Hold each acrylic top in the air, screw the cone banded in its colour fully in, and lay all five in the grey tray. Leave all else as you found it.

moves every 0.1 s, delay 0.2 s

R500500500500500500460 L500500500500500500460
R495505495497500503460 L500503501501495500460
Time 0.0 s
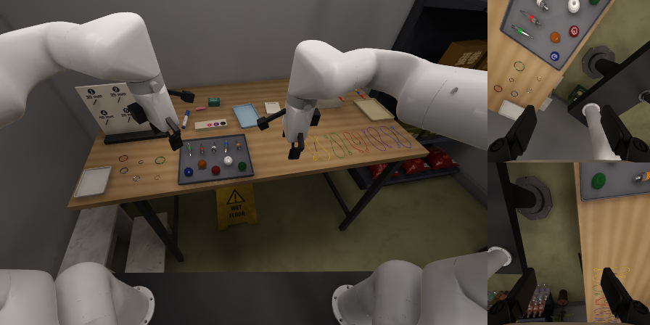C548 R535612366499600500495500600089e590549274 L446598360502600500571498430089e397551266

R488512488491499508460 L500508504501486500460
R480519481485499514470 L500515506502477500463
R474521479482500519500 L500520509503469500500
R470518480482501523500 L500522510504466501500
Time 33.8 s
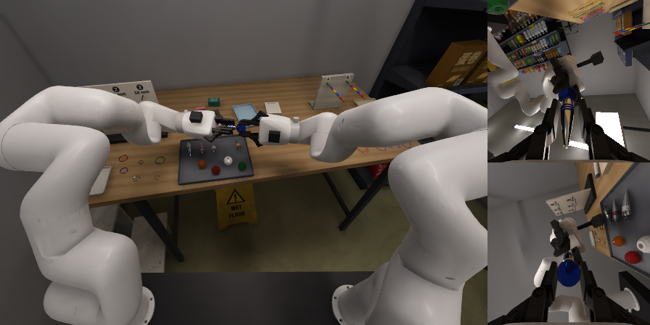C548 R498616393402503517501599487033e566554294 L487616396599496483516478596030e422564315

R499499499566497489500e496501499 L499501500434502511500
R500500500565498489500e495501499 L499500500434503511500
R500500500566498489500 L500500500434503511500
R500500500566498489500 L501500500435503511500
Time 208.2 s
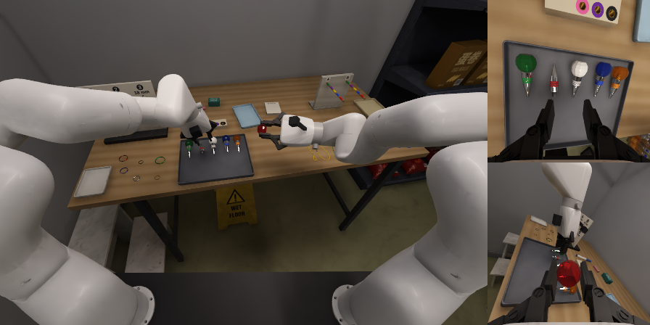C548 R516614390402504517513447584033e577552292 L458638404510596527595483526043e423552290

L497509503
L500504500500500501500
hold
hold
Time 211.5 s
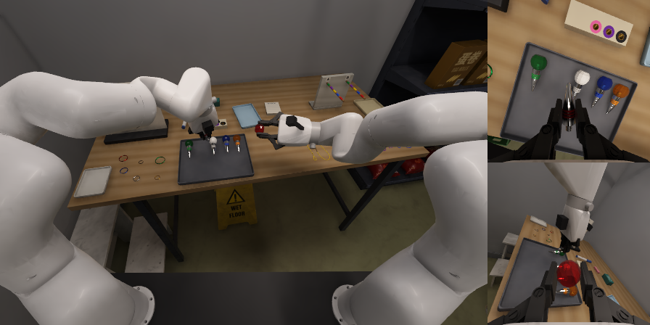C548 R513615391401503517512448584033e576552293 L464632405492595531584490553019e426553292

R480501502 L542466482511454493500
R482502504e490502503 L537471483510460494500
R483501503 L530476486509467495500
R488500502 L518487492505480497500
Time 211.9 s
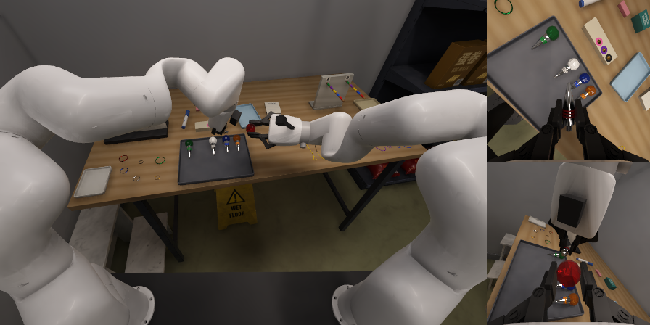C548 R505615392401504517513448584033e574553294 L480618398480591537537472589019e429552289

L508495497
R498500500
hold
hold
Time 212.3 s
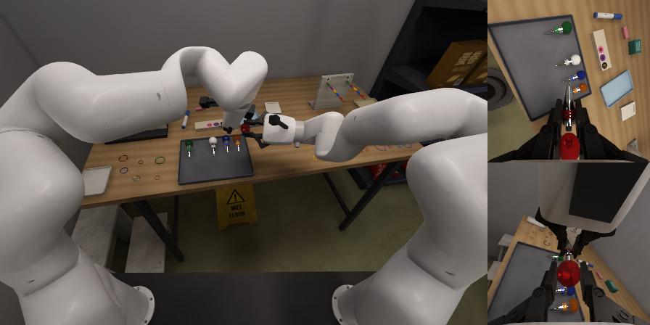C548 R502615393402504517513448584033e571553295 L486614395475589537515466593019e433553290

hold
R496500501
R493500502
R491500501
R494500501
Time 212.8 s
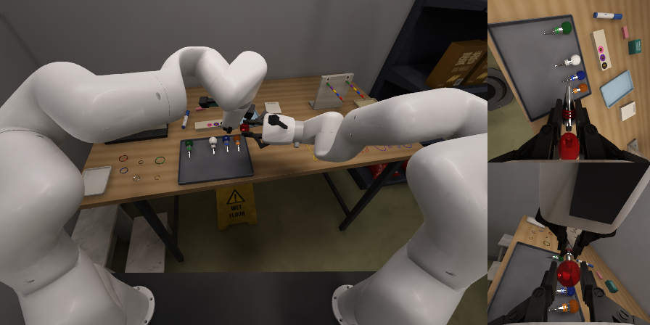C548 R501615393402504517513448584033e571553295 L486614395475590537515466593019e433553290

R496500501
R496500501496500501500
R498500500476501504500
R499500501453502508500
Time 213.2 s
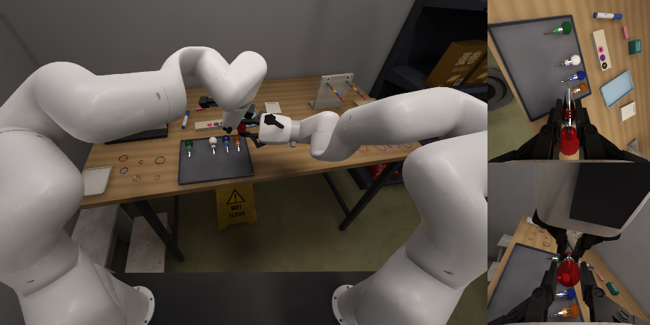C548 R498615393401504517512448584033e570553295 L486614395475590537515466593019e433553290

R499500500438502511500
R499500500434502511500
R499500500434502511500
R499499500434502511500
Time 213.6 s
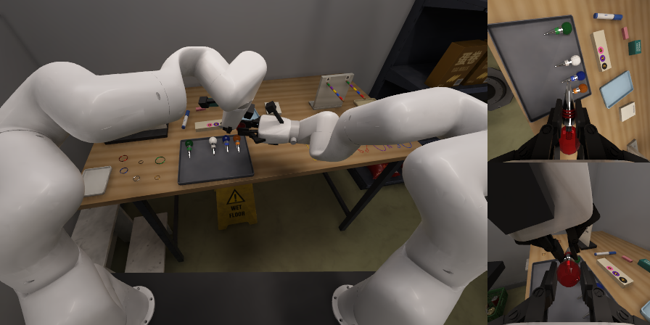C548 R498615394402503517517507598033e571554296 L486614395475590537514466593019e433553290

R499500500434502512500
R499500500434502512500
R499500500434502511500
R499500500434502511500 L501500500
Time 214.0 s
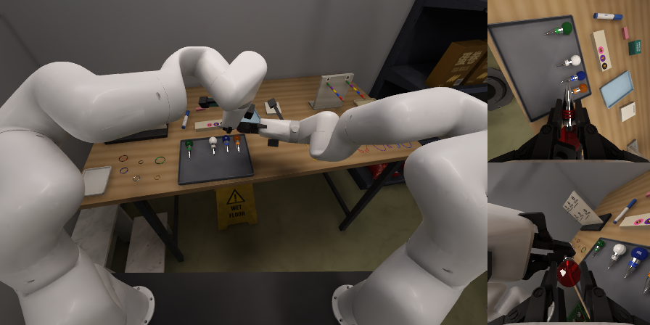C548 R498615394402504517514575564033e571554296 L486614395475590537514466593019e433553290

R499499500434502511500
R499499499434502512500
R499499499435502512500
R499499499435502512500
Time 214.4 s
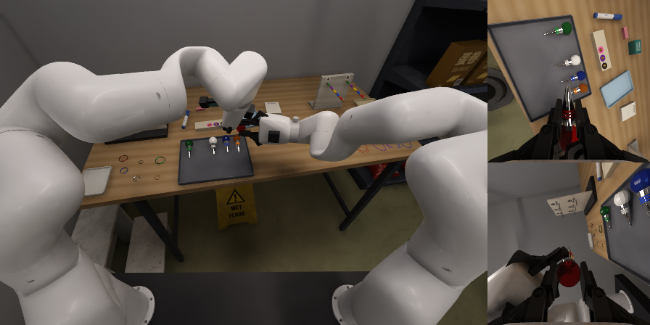C548 R498615394402504517499596471033e572554296 L486614395475589537515466593019e433553290

R499499500435502512500
R499499500434502511500e497500500
R499499500434502511500
R499499500434503511500
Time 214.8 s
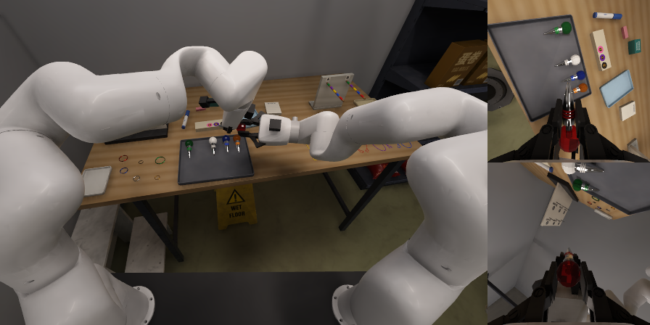C548 R498615394402504517486537408033e572554296 L486613395475589537515466593019e433553290

R500500500434503512500
R501499499434503512500
R502499500435503512500
R502499500434503511500
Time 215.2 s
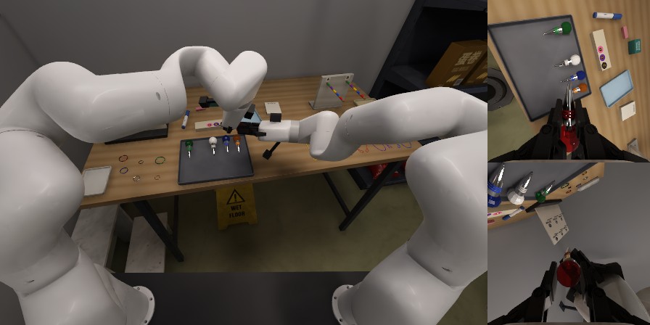C548 R498615394401504517484451414033e572553296 L486613395475590537515466593019e433553290

R502499500434503512500
R502500500434503512500
R502500500434503512500
R502500500438502511500
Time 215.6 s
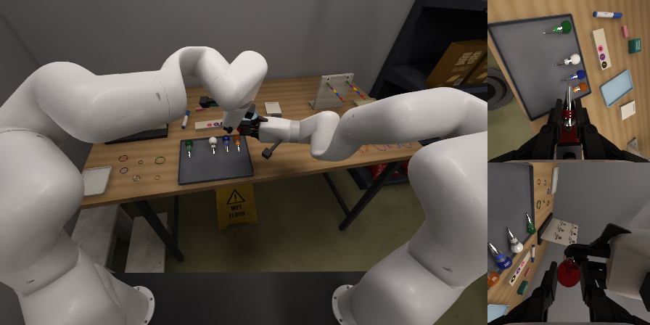C548 R498615393402504517493402484033e572553296 L486613395475590537515466593019e433553290

R503500500459501507500
R502500501481501503500
R502500501
R502500501500500500500
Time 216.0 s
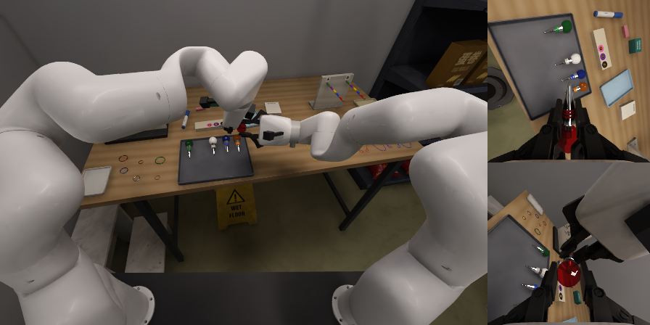C548 R498615393401503517506414550033e573553296 L487613395475590537515466593019e433553290

hold
hold
L498500501500500501511
hold
hold
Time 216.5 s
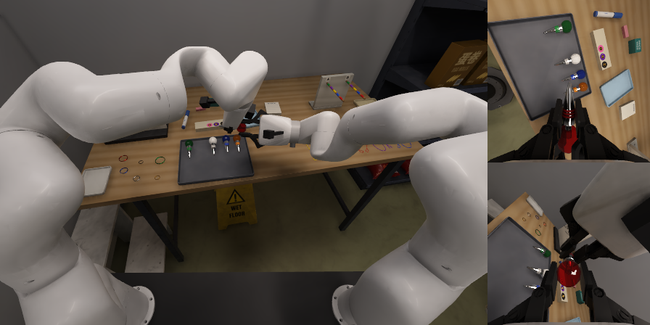C548 R498615393401503517506415552033e573553296 L487613395475590537515466593019e433553290

hold
R498500500513499498500 L501500500497501496500
R497500500537499494500 L500501501490504489500
R496500500556498491500 L498501502484506482500
